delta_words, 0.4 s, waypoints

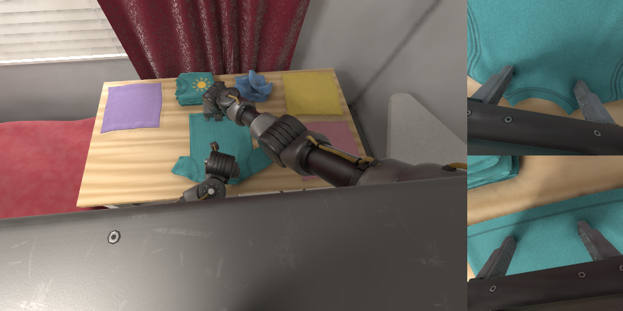R -63 751 514, -2 97 26, 100 0 9, 90. L -40 751 248, -2 98 17, 100 0 9, 90. Base. Camera 1617, 0 91 40, 100 0 0

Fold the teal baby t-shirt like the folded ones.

R right 6 down 2 near 3 cw 3 L left 5 down 1 near 3 tipnear 1 cw 2 B500500500
